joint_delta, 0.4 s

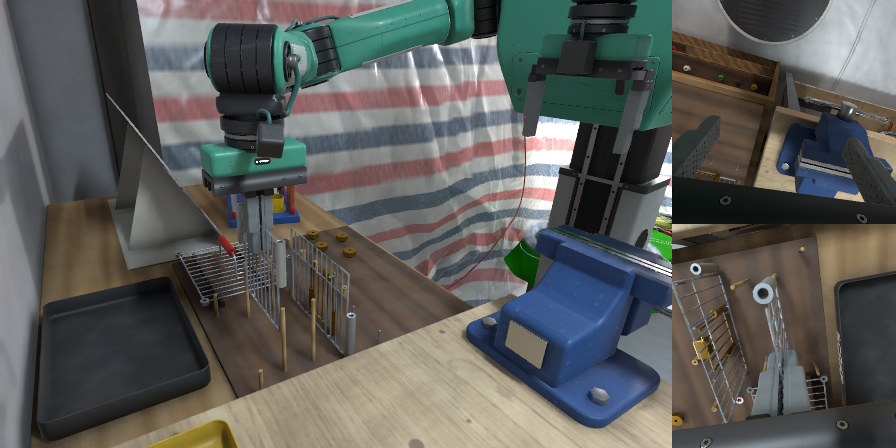R joints 74 16 -77 69 -108 91 -34, 700 -68 160, 0 0 -100, 100 -10 0, 2. L joints 86 34 -81 142 -87 97 -72, 323 101 282, 0 0 -100, 0 100 0, 110. Torso joints 750. Base. Camera 911 373 387, -55 -74 -39, -81 59 2

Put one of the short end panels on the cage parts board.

R496500498499497495499498 B500500500
